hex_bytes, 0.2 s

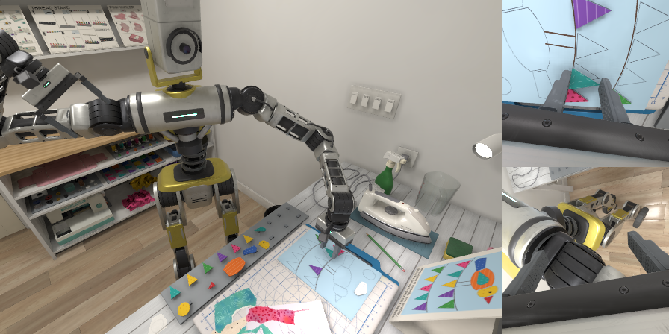R -431 225 605, 50 83 24, -54 52 -67, 110. L 252 682 530, 0 100 0, -58 0 82, 39. Base. Camera 1489, -1 54 84, 100 2 0

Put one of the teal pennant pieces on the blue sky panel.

80080080080080080000080081C8637FE8007E7B05800800800
